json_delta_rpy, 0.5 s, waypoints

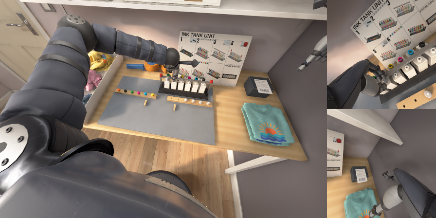R 701 -259 342, 0 0 -100, 89 -46 0, 96, tips 15 -12 123, 21 106 124, 4 106 125, -13 107 122, -28 104 102. L 631 225 126, 0 0 -100, -96 -28 0, 10, tips 13 -33 124, 24 -60 126, 6 -58 125, -10 -43 56, -22 -41 51. Base. Head 27 56. Camera 113 32 617, 50 25 -83, 46 -89 0

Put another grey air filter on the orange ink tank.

{"right": {"position": {"x": 0.1, "y": -0.1, "z": -0.2}}, "left": {"position": {"x": 0.1, "y": -0.1, "z": -1.4}, "grip": 0.21, "thumb": {"thumb_x": -0.2, "thumb_y": 5.6, "thumb_z": 0.3}, "index": {"index_x": 0.1, "index_y": -6.4, "index_z": 0.1}, "middle": {"middle_x": 0.0, "middle_y": -6.1, "middle_z": 0.0}, "ring": {"ring_x": -0.2, "ring_y": -0.3, "ring_z": -0.2}, "little": {"little_x": 0.5, "little_y": 0.0, "little_z": 0.0}}}
